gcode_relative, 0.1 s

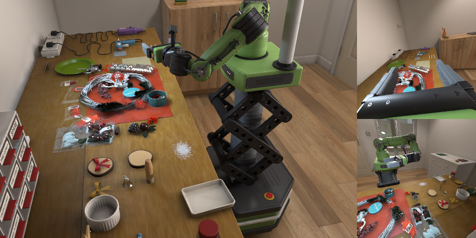R 408 39 269, 19 -98 -7, -98 -19 1, 94. Camera 545 1177 708, -15 -81 -56, -98 19 -2

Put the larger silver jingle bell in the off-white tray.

G91 G1 X0.1 Y0.0 Z0.0
